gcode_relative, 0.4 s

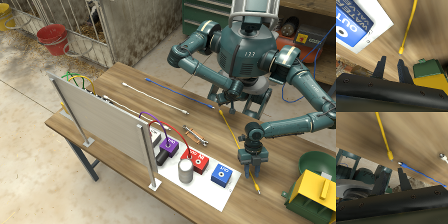R 233 18 912, -26 -33 -91, 79 -61 0, 30. L 521 318 912, 31 29 -91, -68 73 1, 30. Base. Camera 1072 372 1889, -48 -44 -76, -61 79 -6

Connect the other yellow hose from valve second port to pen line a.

M100 (base) 12.0 -9.8 3.7
